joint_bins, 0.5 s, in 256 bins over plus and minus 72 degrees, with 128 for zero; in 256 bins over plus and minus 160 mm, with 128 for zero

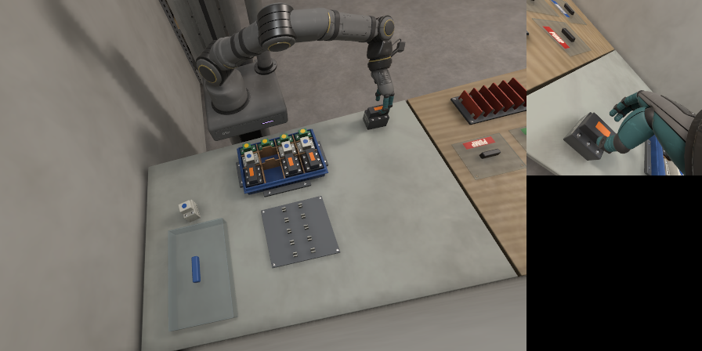R joints -49 53 47 80 103 -78 -63, 255 483 94, 0 0 -100, 100 -6 0, 39, tips 13 13 105, 17 65 105, 3 65 106. Torso joints 536. Base. Camera 781 102 773, -48 -6 -87, 19 97 -17

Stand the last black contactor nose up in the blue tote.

127 131 126 129 126 130 131 33 128 131 128 128 124 128 128 123 128 128 128 128 128
